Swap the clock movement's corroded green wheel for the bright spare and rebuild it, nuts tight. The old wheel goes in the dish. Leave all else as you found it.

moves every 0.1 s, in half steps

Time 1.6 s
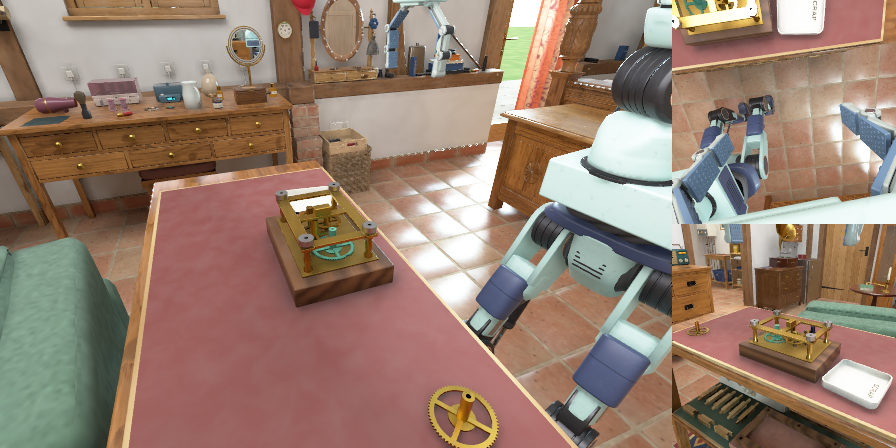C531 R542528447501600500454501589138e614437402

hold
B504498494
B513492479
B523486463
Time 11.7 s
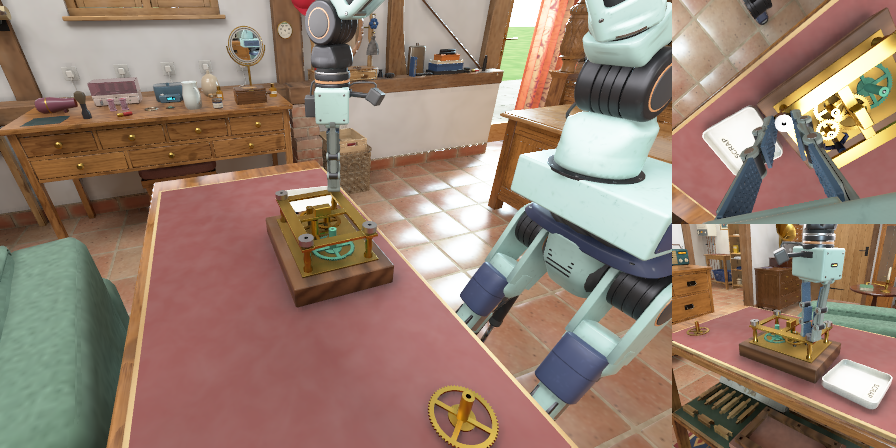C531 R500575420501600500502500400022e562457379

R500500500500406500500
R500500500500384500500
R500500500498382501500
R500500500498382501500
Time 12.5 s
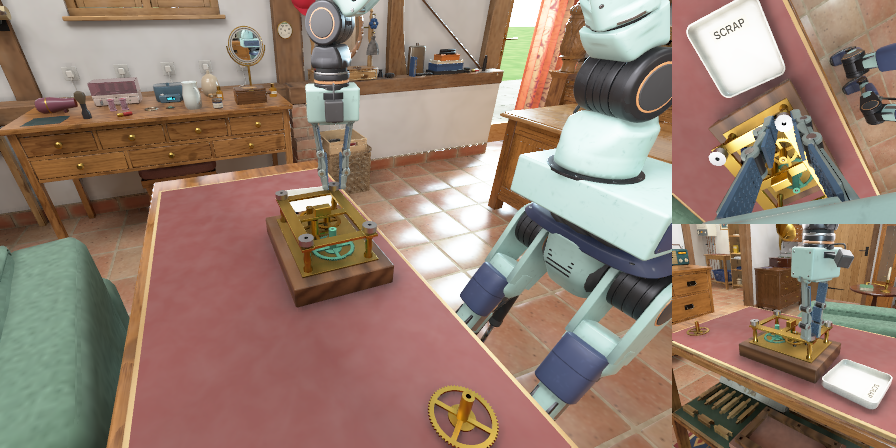C531 R501575420501600500598499520022e565452394

R500498500498382501500
R500498500498382501500
R500498500498384501500
R500498500499382503500
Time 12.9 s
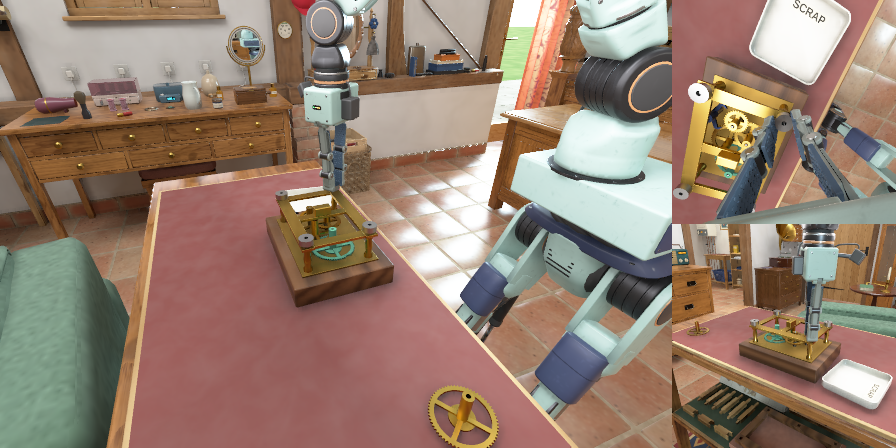C531 R501575420501600500547499588022e567451400

R500498500499382503500
R500498500498382501500
R500498500500382500500
R500498500500380500500
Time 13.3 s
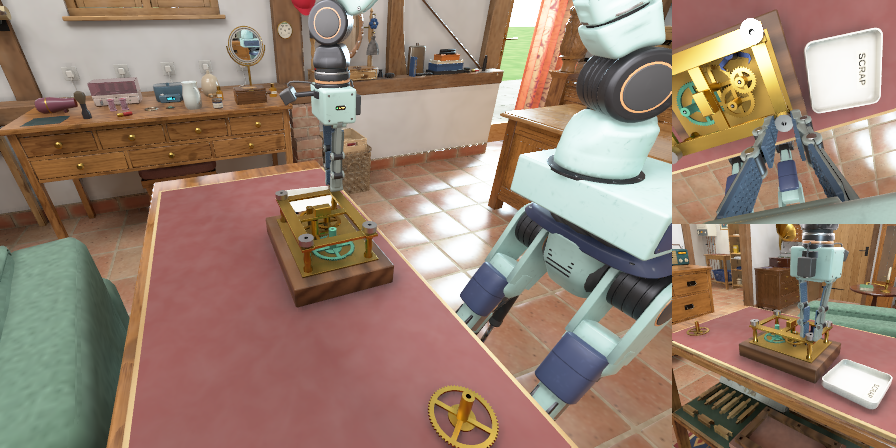C531 R501575420501600500471500596022e568450407

R500498500500382500500
R500498500500382500500
R500498500500384500500
R500498500500406500500
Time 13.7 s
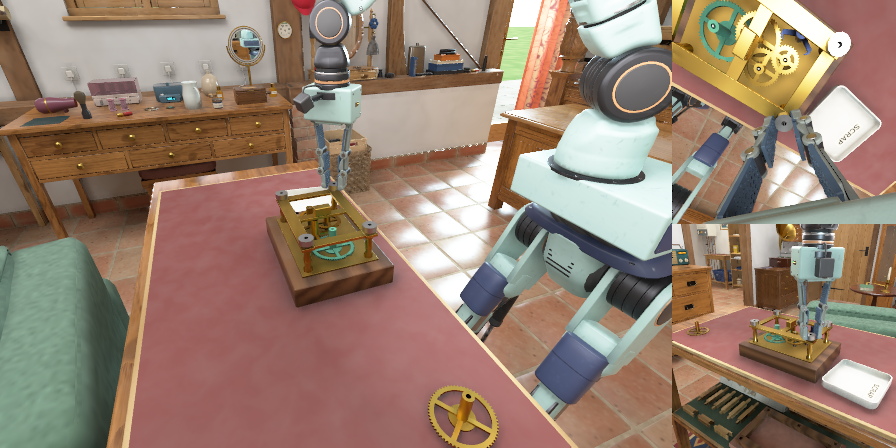C531 R501575420501600500404501529022e569450413

R500500500500430500511
R500500500500460500500
hold
hold
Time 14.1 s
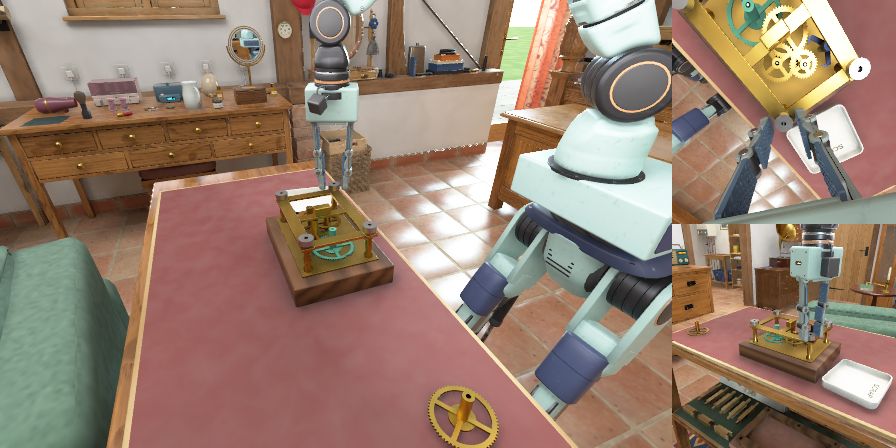C531 R500575420501600500400501504033e569450415

R501500502500510500500
R501500502498550501500
R500500500500594500500
R501500497500614500500
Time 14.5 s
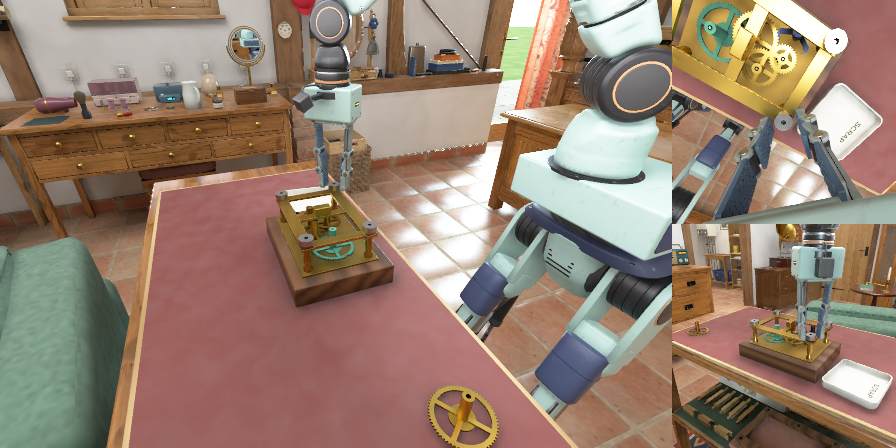C531 R501575420501600500414501550033e569450413

R499500498500618500500
R500500500500618500500
R500500500499618498500
R500500500499618498500
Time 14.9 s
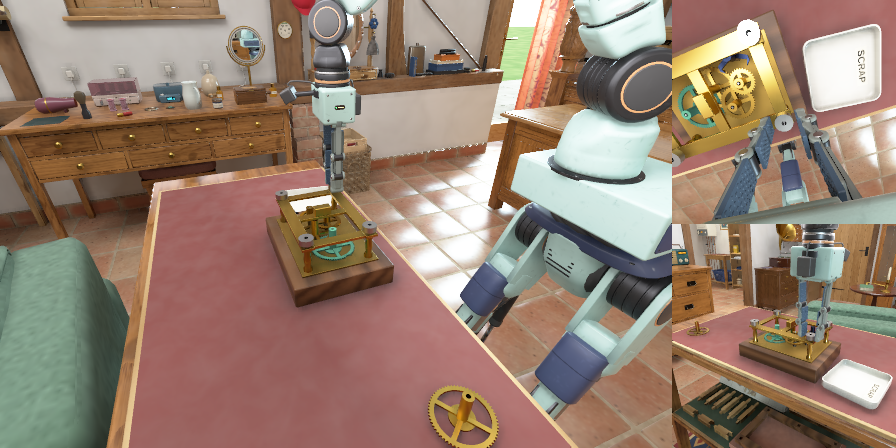C531 R501575420501600499474501597033e568450406

R500500500500618500500
R500500500500618500500
R500500500500616500500
R500500500500616500500
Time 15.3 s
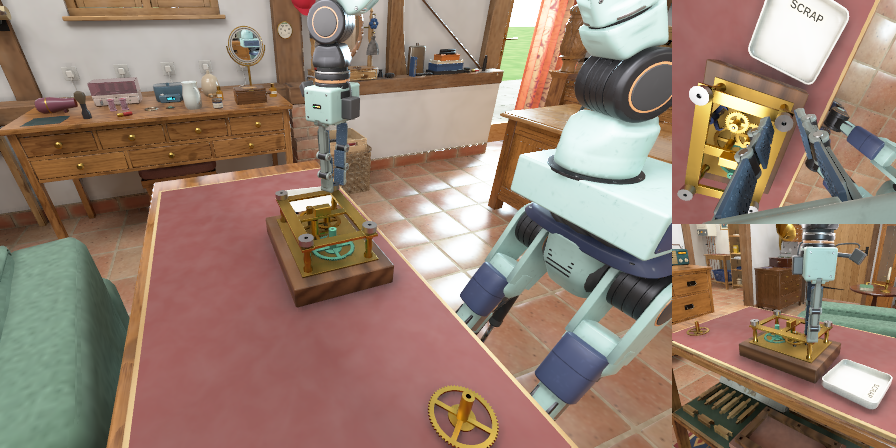C531 R500575420501600499567500574033e567450400

R500500500499618498500
R500500500499620498500
R500500500501620497500
R502500499502618499500
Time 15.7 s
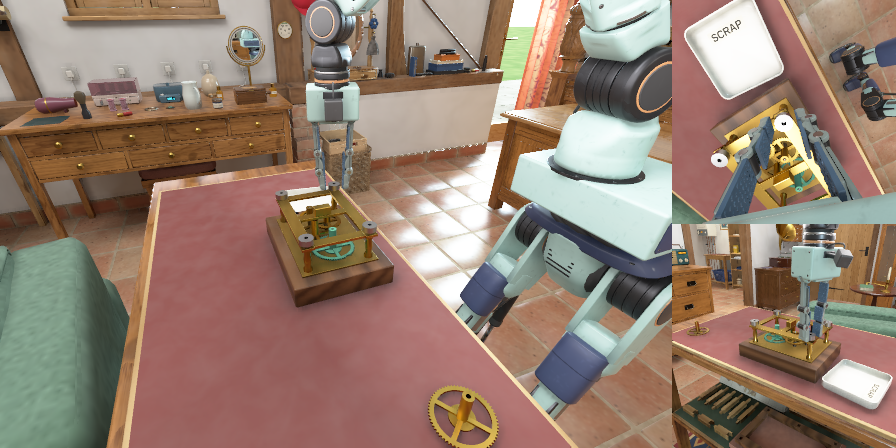C531 R501574420501600499600499493033e565452394

R500500500502618499500
R500502500500618500500
R500502500500618500500
R502500499499618498500
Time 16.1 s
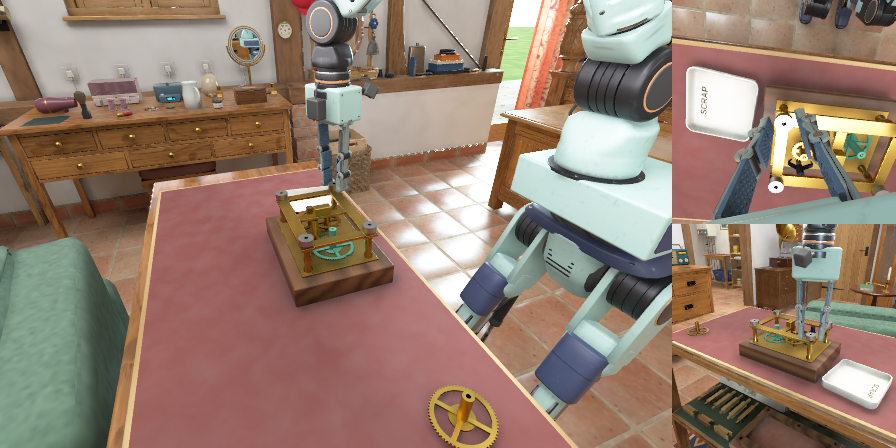C531 R501575420501600499557499418033e564454386

R500500500499614498500
R498500501502592499500
R500500500502564499481
R500500500500536500500
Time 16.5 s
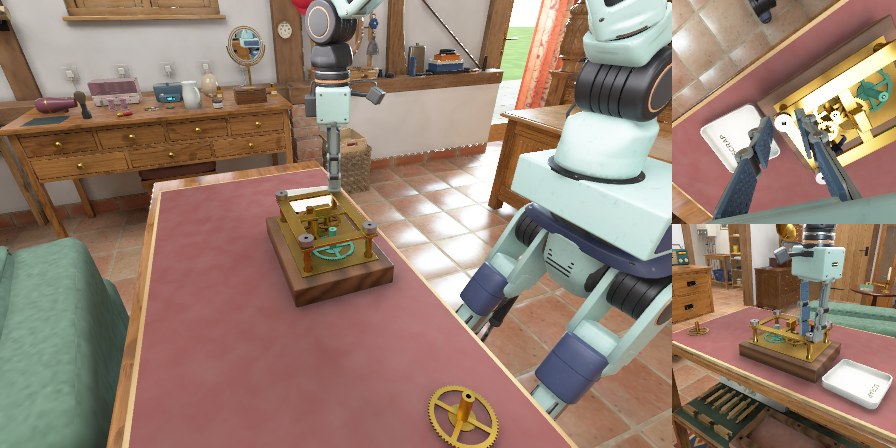C531 R500574420501600500500500400031e562457380

R500500500500518500500
hold
hold
hold
hold
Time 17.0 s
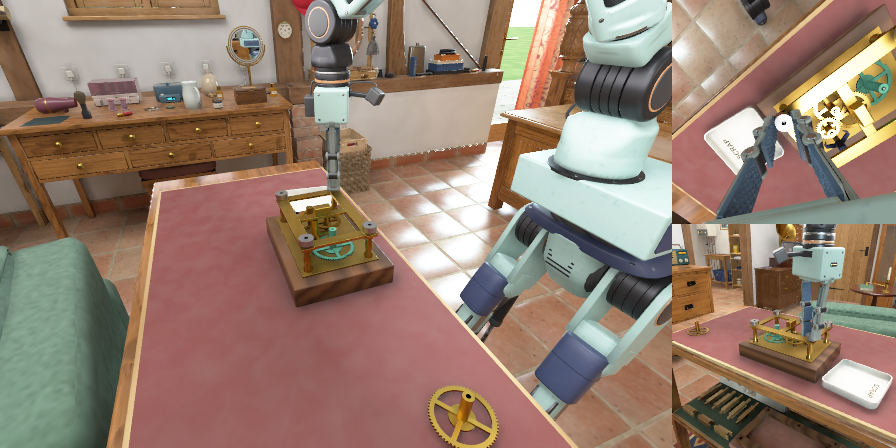C531 R500574420501600500495500400022e562457379

R500500500500450500500
R500500500500400500500
R500500500500382500500
R500500500498382501500
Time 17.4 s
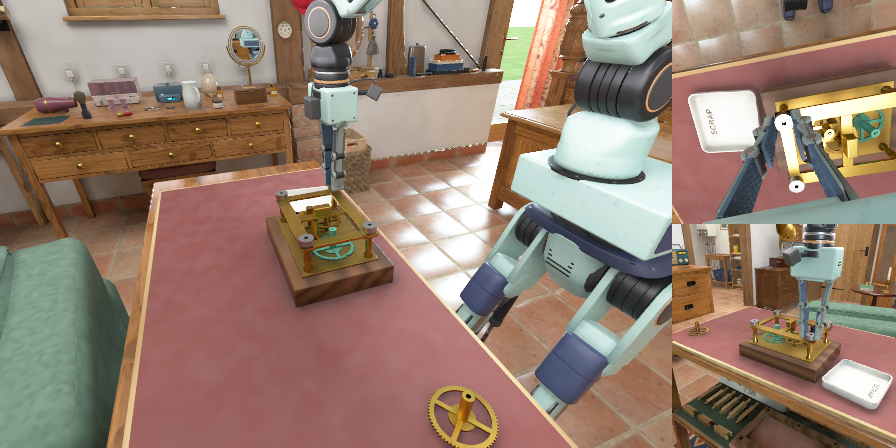C531 R500574420501600500552499414022e563455384

R500500500498384501500
R500500500498382501500
R500500500498382501500
R500500500498382501500
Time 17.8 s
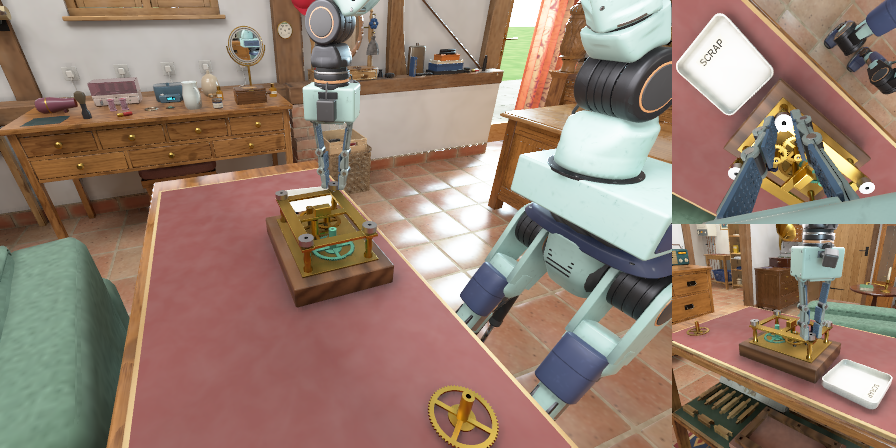C531 R500575420501600500599499486022e565452392

R500500500498382501500
R500500500498382501500
R500500500498382501500
R500500500499384503500
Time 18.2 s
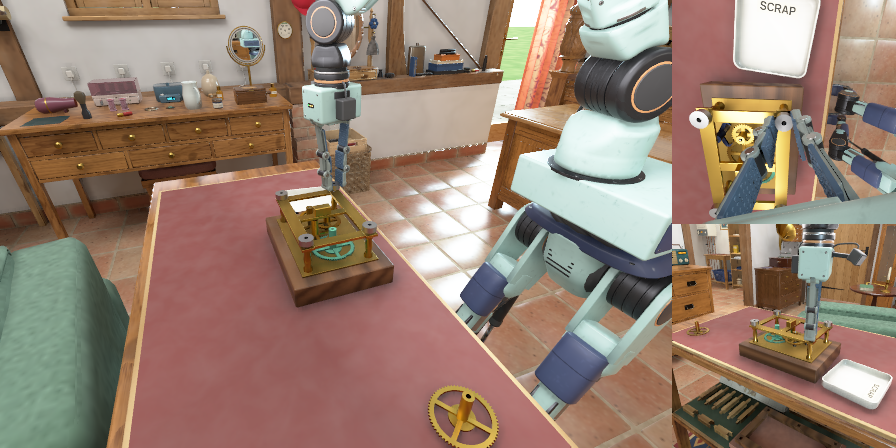C531 R501575420501600500573499569022e566451399

R500500500499384503500
R500500500500380500500
R500500500500382500500
R500500500500380500500
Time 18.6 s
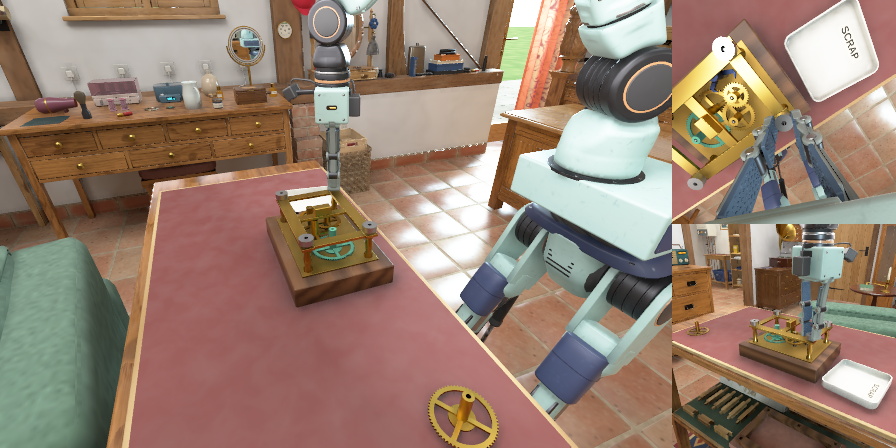C531 R501575420501600500493500600022e568450405

R500500500500382500500
R500500500500382500500
R500500500500382500500
R500500500500386500500
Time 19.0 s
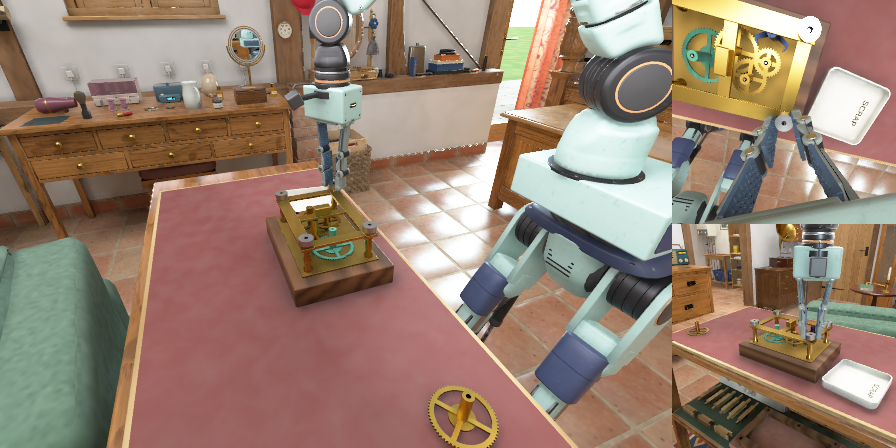C531 R501575420501600500417501556022e569450411

R500500500500406500500
R500500500498430501511
R500500500498460501500
hold
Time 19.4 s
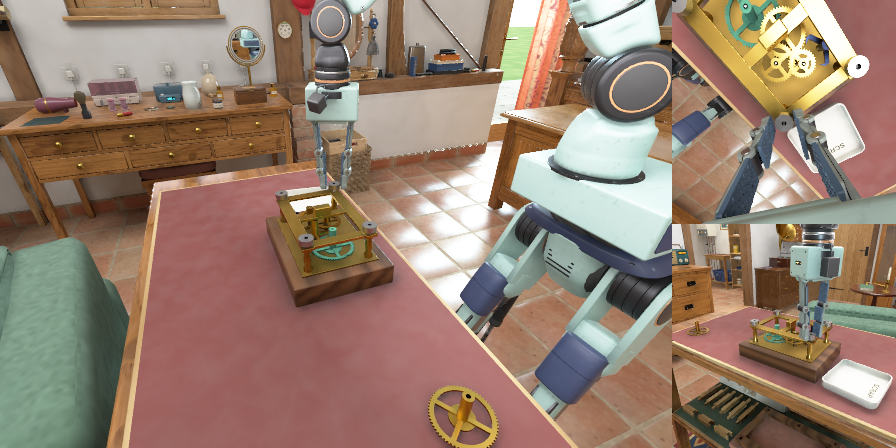C531 R501575420501600499400501505033e570450415

hold
R500500500500508500500
R500500500500550500500
R500500500500594500500
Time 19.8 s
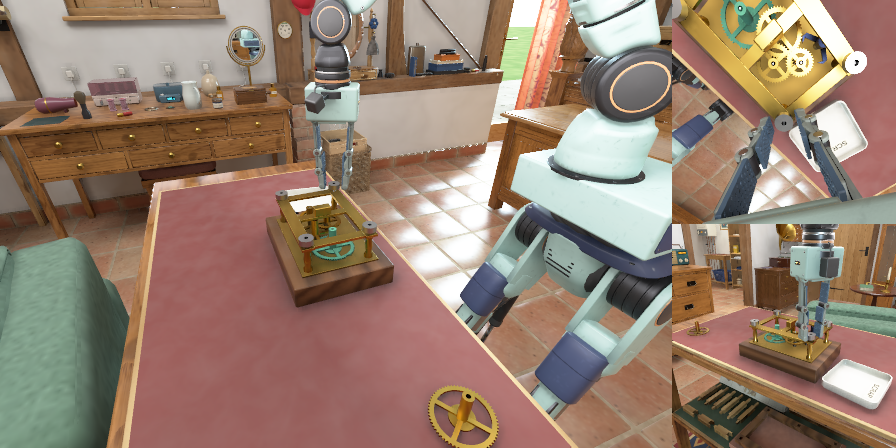C531 R501575420501600499401501512033e570450414

R500498500499614498500
R500498500499618498500
R500500500502618499500
R500502500502618499500
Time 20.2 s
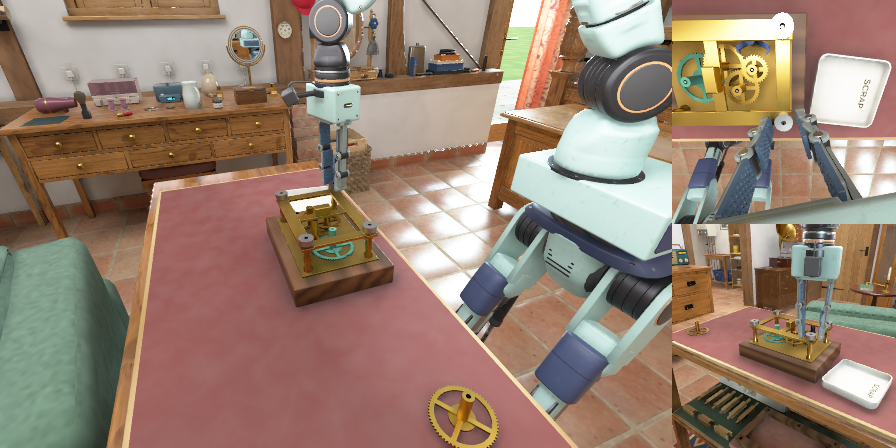C531 R501574420501600500453501588033e569450408

R500500500500618500500
R500500500500618500500
R500500500499618498500
R499500498499618498500
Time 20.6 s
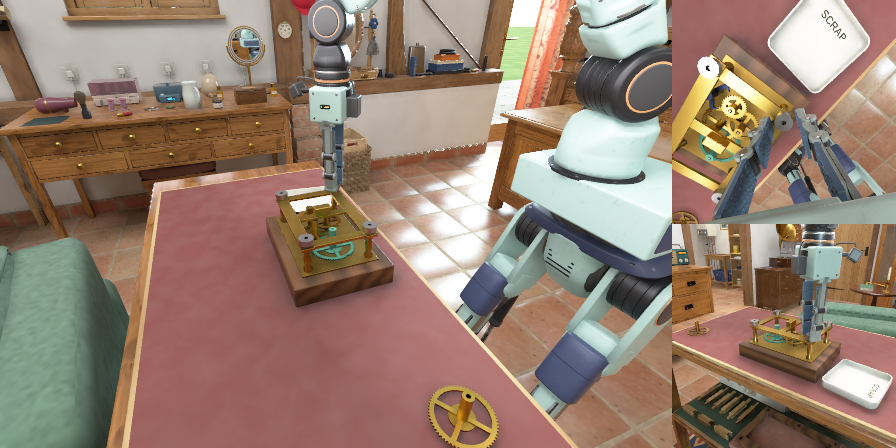C531 R501574420501600499540500592033e567450402

R500500500500618500500
R500500500502616499500
R500500500500616500500
R500502500500618500500
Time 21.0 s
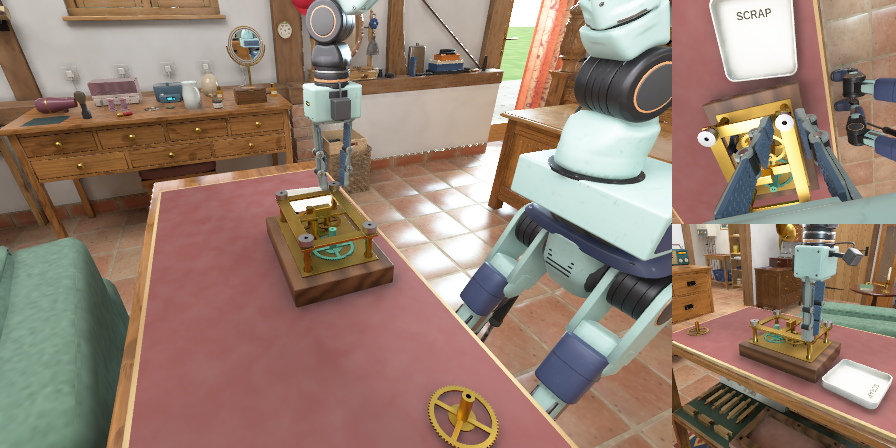C531 R500574420501600500593499537033e566451395

R503502501499618498500
R500500500499618498500
R498500501502616499500
R500500500502616499500
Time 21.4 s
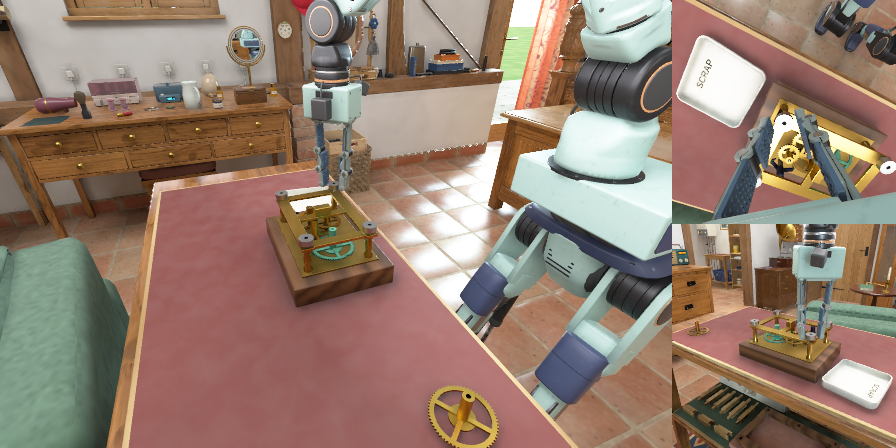C531 R500574420501600499581499442033e564453388

R502500499499618498500
R500502500499614498500
R499500498502592499500
R499500498502564499481
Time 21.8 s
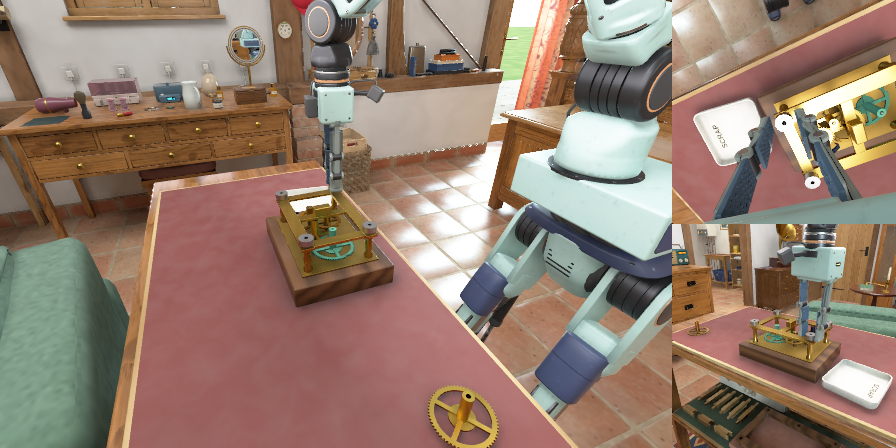C531 R500574420501600499513499401033e562456381

R500500500500536500500
R501502502500516500500
R500500500500506500500
hold
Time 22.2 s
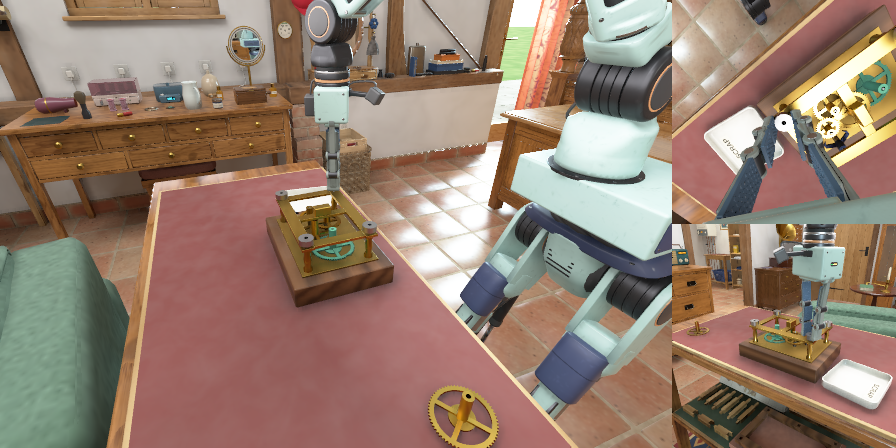C531 R500574420501600500495500400023e562457379

hold
R502500499
hold
hold
R502500499500454500500
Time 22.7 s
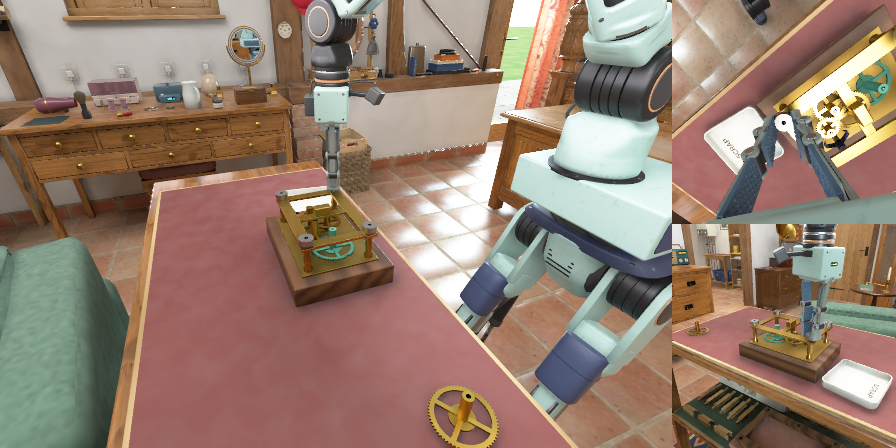C531 R500574420501600500495500400022e562457379

R502500499500410500500
R502500499500394500500
R500500500500390500500
R500500500498390501500
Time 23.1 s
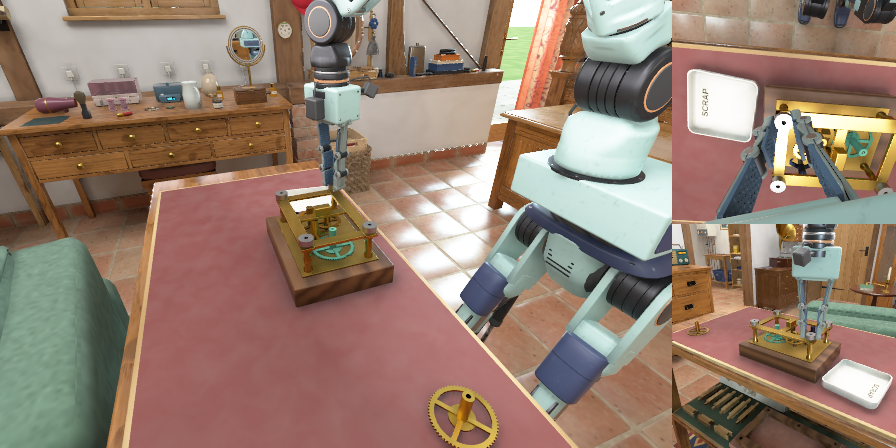C531 R500574420501600500572499430022e564454386

R500500500498392501500
R500500500498392501500
R500500500498392501500
R500500500498392501500
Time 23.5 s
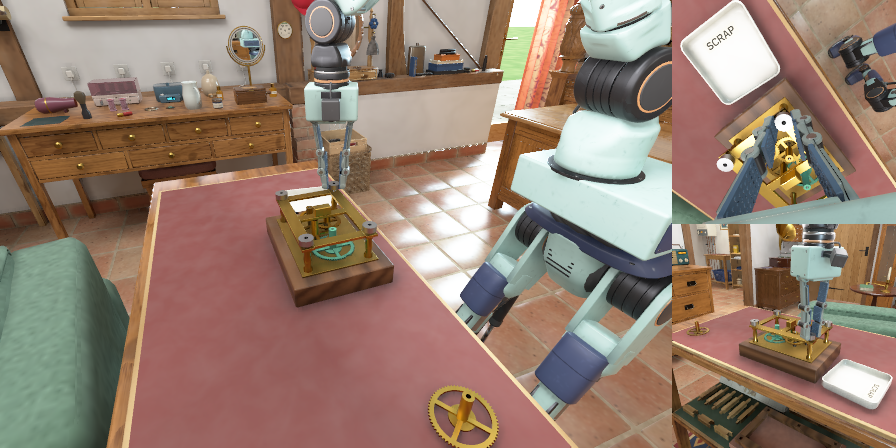C531 R501574420501600500600499504022e565452393

R500500500499392503500
R500500500499390503500
R500500500500392500500
R500500500500392500500
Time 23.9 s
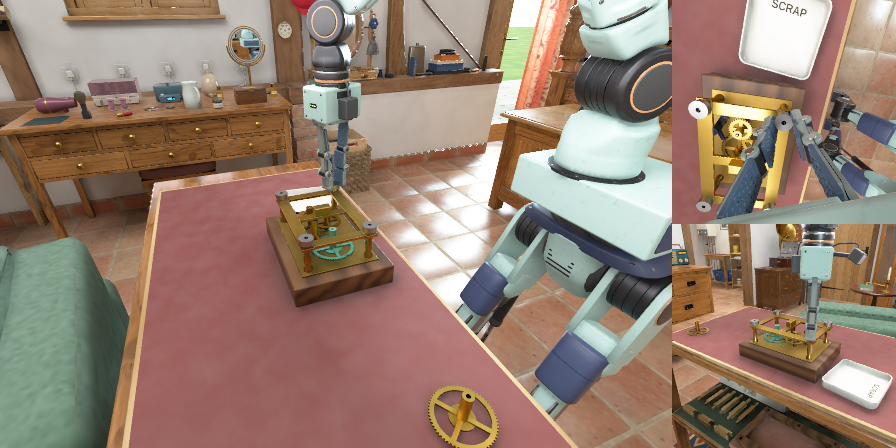C531 R501574420501600500572499569022e567451399

R500500500498392501500
R498500501500390500500
R498500501500392500500
R500500500498392501500
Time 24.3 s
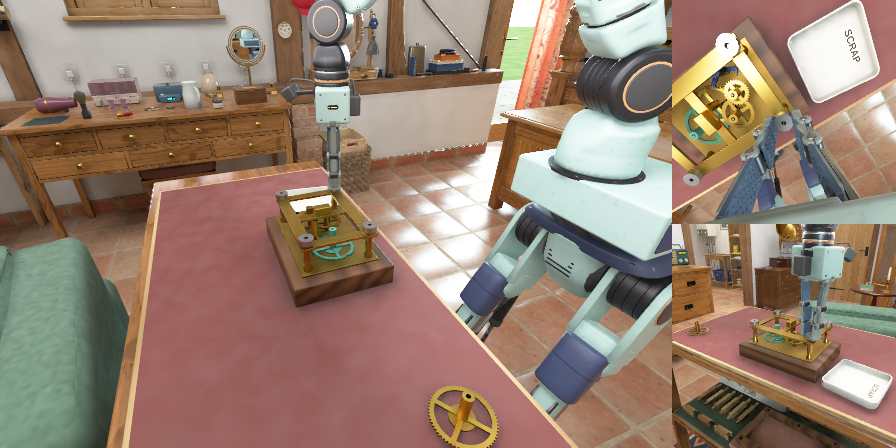C531 R501574420501600500499500600022e568450405

R500500500498392501500
R500500500500390500500
R500500500500392500500
R500500500498392501500
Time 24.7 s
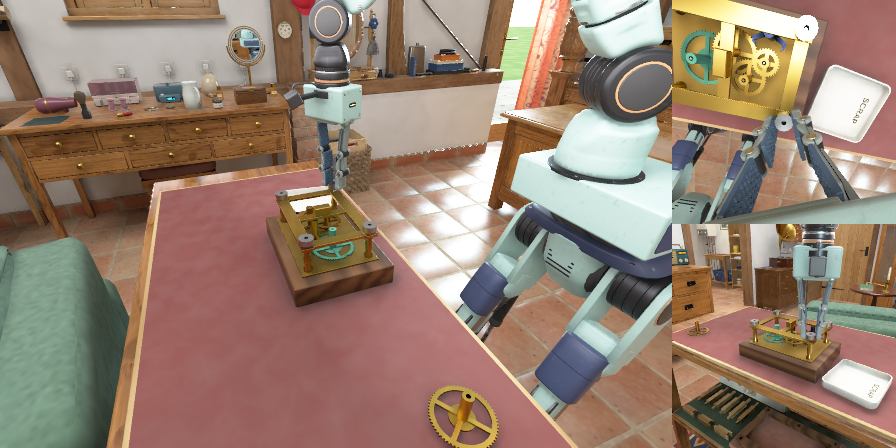C531 R501574420501600500420501559022e569450410

R500500500498392501500
R500500500500392500500
R500500500500392500500
R500498500500390500500
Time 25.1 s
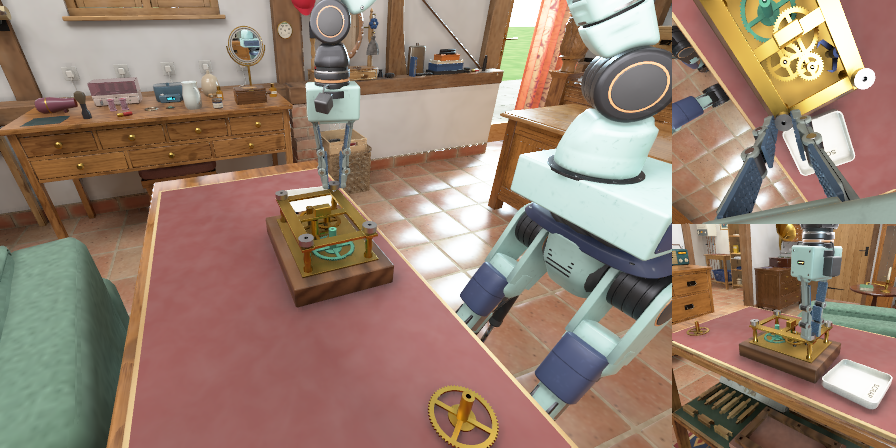C531 R501574420501600500402501481022e570450416

R500496500500396500500
R500496500500434500500
R500498500498476501500
hold
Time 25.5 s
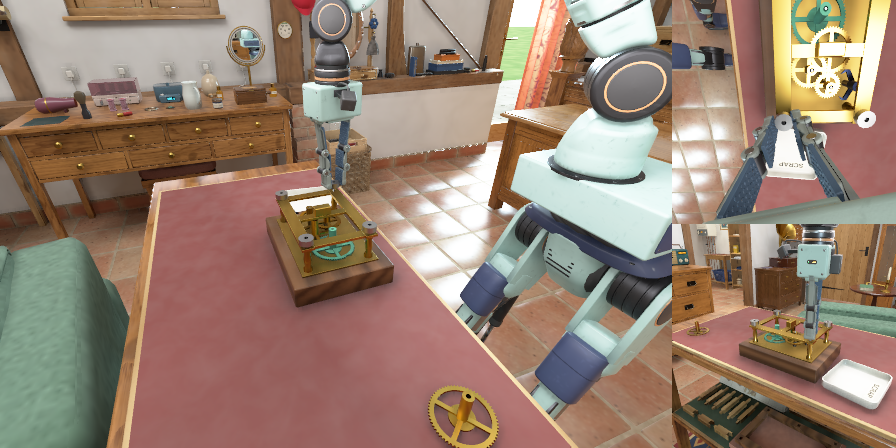C531 R501574420501600499417500444022e571451420

R502500499500500500500
R500498500
R500488500
R496478502500504500500
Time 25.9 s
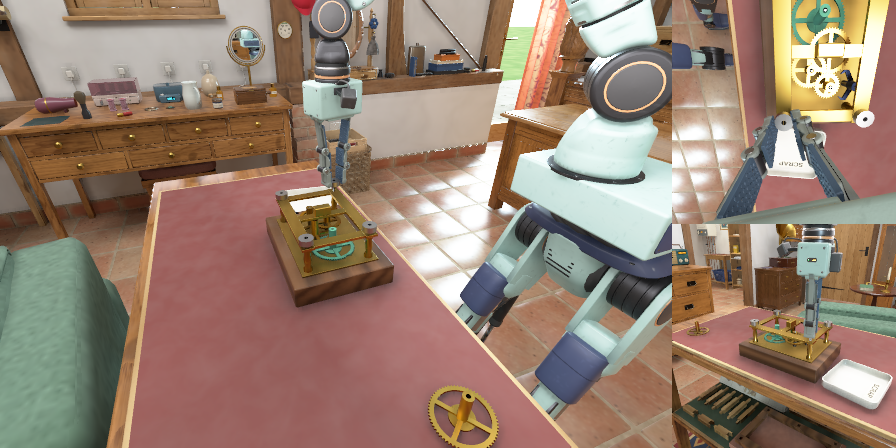C531 R501573420501600500417500444022e571450420

R478478506500522500500
R452486511500548500500
R421494519499578498500
R397498525500604500500
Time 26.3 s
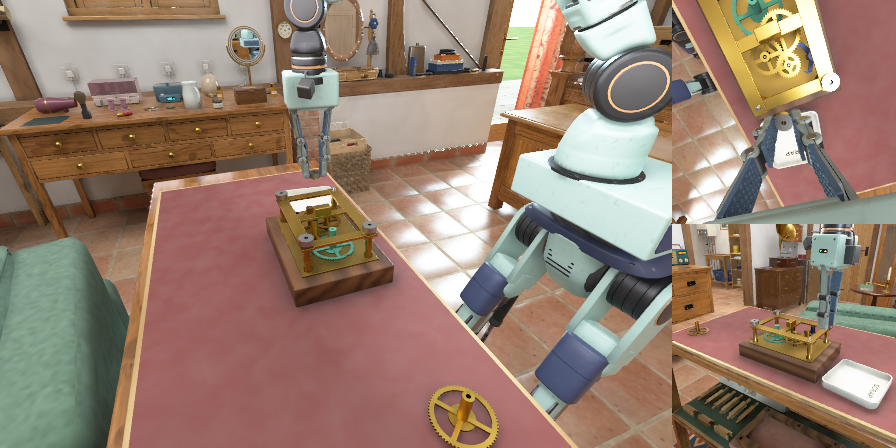C531 R488569423502600499401502486022e565454419

R385506526500614500500
R385514526501618502500
R403538523501618502500
R428560515503616501500
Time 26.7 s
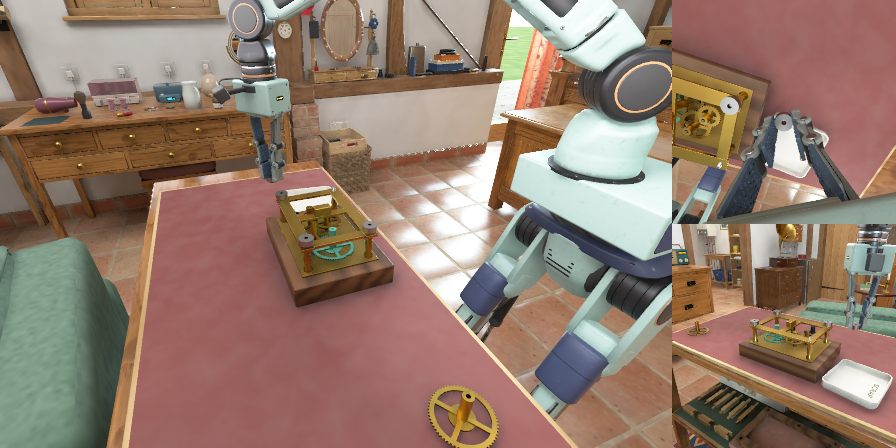C531 R465575428502600499427503568022e547471416

R458580510503616501500
R482590504502612504500
R496584502502586504500
R500574500501556502500
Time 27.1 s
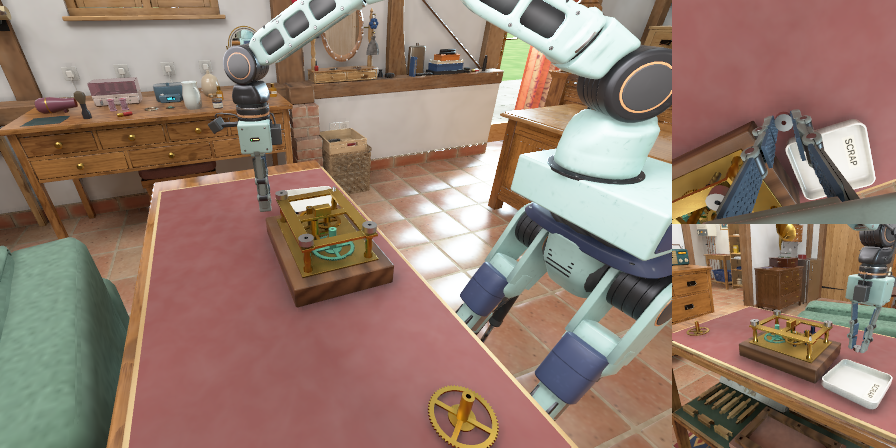C531 R461594429501600500490500600022e538484412

R500552500500528500500
R501528502500510500500
R500508500
hold
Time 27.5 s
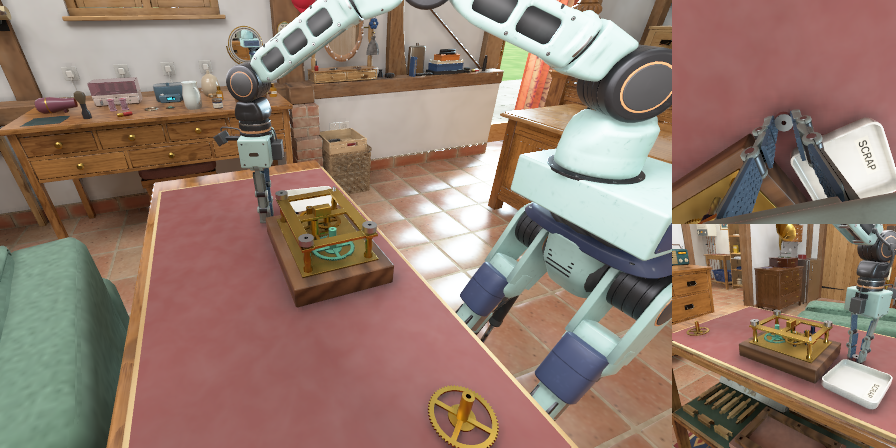C531 R461599429501600500499500600022e536487411

hold
hold
R500500500500500500511
hold
hold
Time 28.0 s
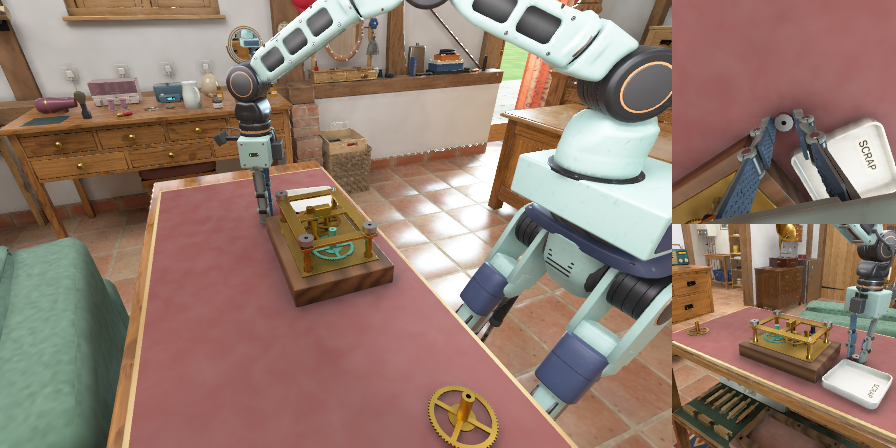C531 R461599429501600500499500600033e536487411

hold
R500498500
R500490500
R500478500
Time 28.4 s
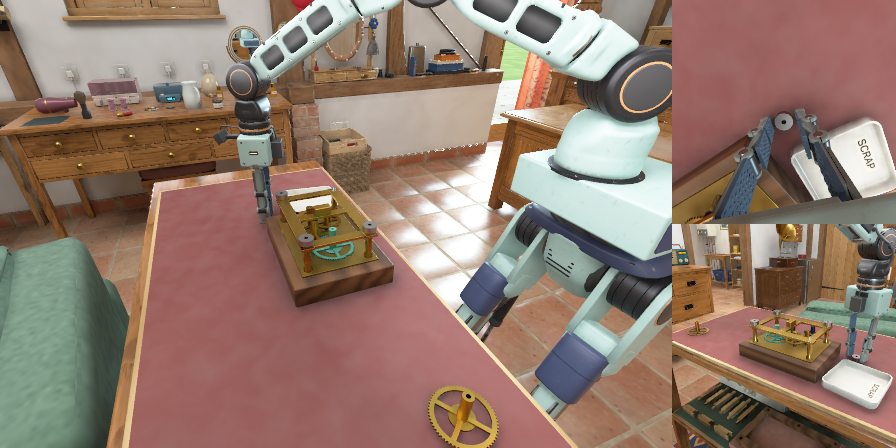C531 R461598429501600500499500600033e537487411

R502452499500506500500
R502426499500520500500
R506412493500554500500
R510412484500590500500
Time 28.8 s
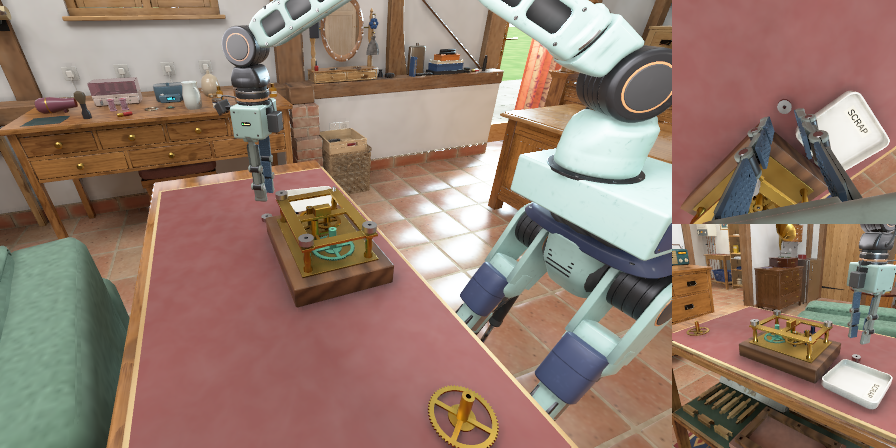C531 R462584429501600500519500598033e540479409

R527418459499608498500
R543430436499614498500
R550456427501616497500
R548480432501616497500
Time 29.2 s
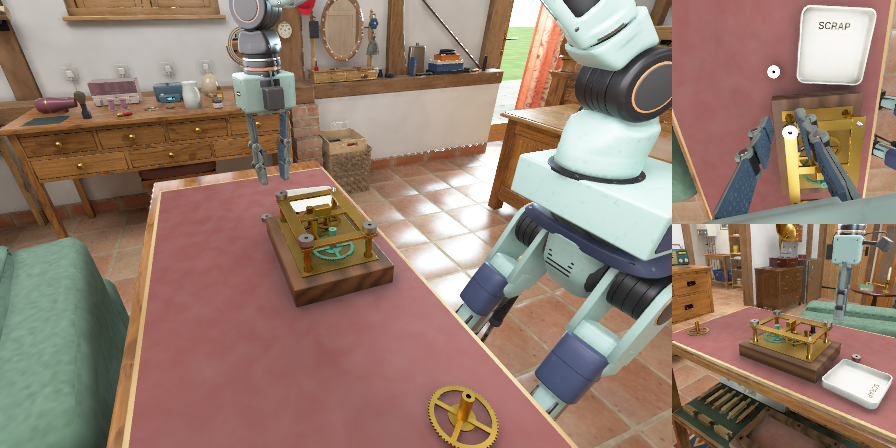C531 R470569416500600500586500551033e549467396

R530496455499614498500
R515500480499616498500
R504502494499614498500
R501502497499610498500
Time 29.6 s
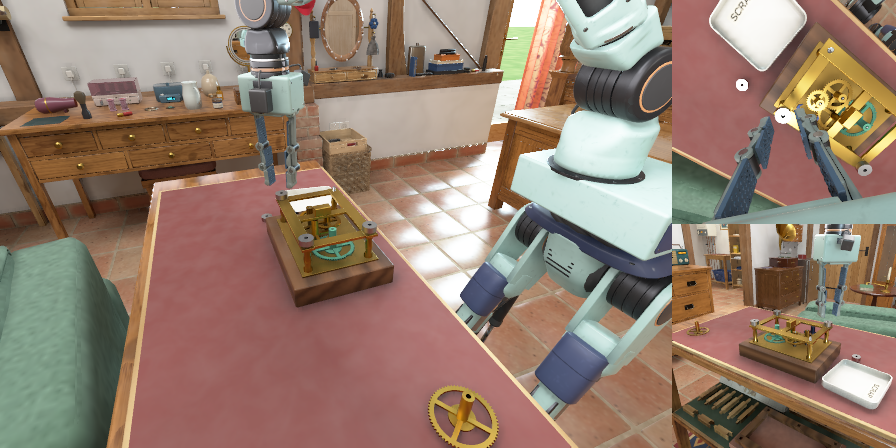C531 R474568410501600499590499457033e552465387

R500500500499588498500
R498500501502562499500
R500502500502534499500
hold
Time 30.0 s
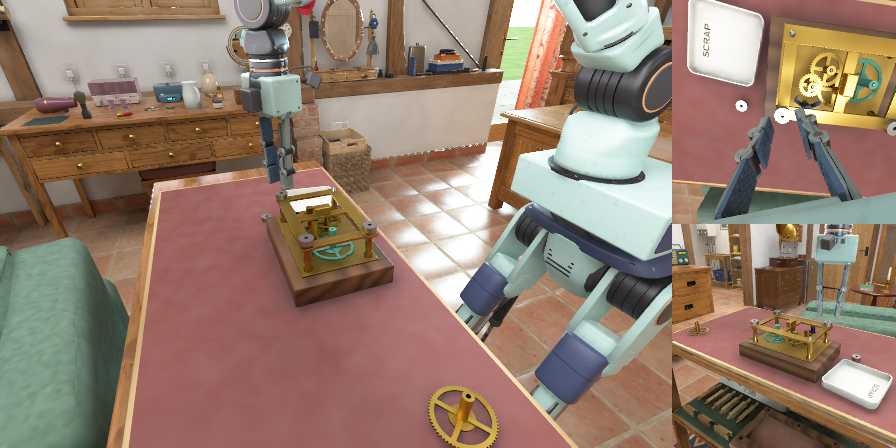C531 R474569410501600500567499425033e551466383

R501500502
hold
hold
R498508501
